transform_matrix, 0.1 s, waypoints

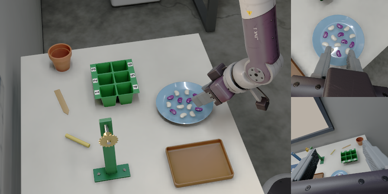R 448 13 412, 61 74 -29, 73 -67 -16, 94. L 371 191 71, 61 -3 -79, -6 -100 0, 36. Camera 17 929 926, 40 -56 -73, -82 -57 -2
right matrix: 0.314 0.728 0.610 0.448 0.114 -0.667 0.737 0.013 0.943 -0.162 -0.292 0.412; gripper: 0.094
left matrix: 0.793 -0.057 0.607 0.371 -0.047 -0.998 -0.033 0.191 0.607 -0.002 -0.794 0.071; gripper: 0.036

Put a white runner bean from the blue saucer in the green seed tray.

right matrix: 0.313 0.728 0.610 0.448 0.113 -0.667 0.737 0.013 0.943 -0.162 -0.291 0.412
left matrix: 0.794 -0.051 0.606 0.373 -0.037 -0.999 -0.036 0.192 0.607 0.006 -0.795 0.069; gripper: 0.024
